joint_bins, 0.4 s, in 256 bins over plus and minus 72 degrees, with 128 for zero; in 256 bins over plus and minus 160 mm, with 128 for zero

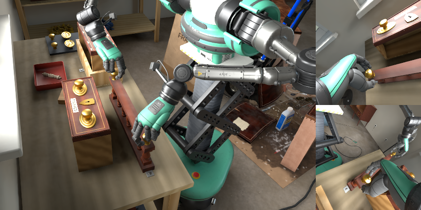R joints 108 45 -105 101 128 -60 -63, 444 -62 141, 1 0 -100, -28 96 0, 39, tips 15 20 124, 24 74 125, 6 74 125, -10 40 66, -22 39 59. L joints 122 74 -120 121 60 -60 63, 507 282 139, 0 -1 -100, -99 -11 0, 38, tips 15 -20 124, 24 -73 125, 6 -74 125, -10 -41 66, -21 -39 60. Torso joints 235. Camera 838 775 773, -45 -61 -65, -83 55 6

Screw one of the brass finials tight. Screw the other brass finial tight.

121 97 134 93 131 72 54 103 128 128 128 128 128 128 128 128 128 128 128 128 128 128 128 121 96 133 113 138 74 217 100 128 128 128 128 128 128 128 128 128 128 128 128 128 128 128 129
